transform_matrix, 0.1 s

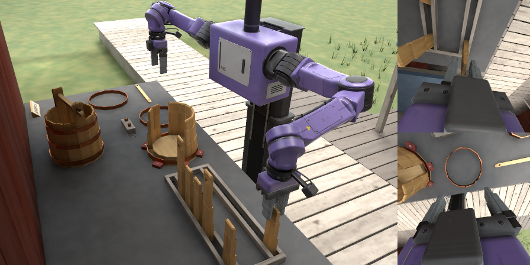R 330 -249 1053, 0 0 -100, -16 -99 0, 94. L 463 581 957, 0 0 -100, -99 15 0, 30. Base. Camera 1002 1007 1595, -49 -70 -52, -82 57 1
right matrix: 0.988 -0.156 0.003 0.330 -0.156 -0.988 -0.001 -0.249 0.004 0.001 -1.000 1.053; gripper: 0.094
left matrix: -0.153 -0.988 -0.001 0.463 -0.988 0.153 -0.002 0.581 0.002 0.001 -1.000 0.957; gripper: 0.030
base: 0.000 0.000 0.000

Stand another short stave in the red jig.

right matrix: 0.988 -0.156 0.004 0.330 -0.156 -0.988 -0.001 -0.250 0.004 0.000 -1.000 1.053
left gripper: 0.000
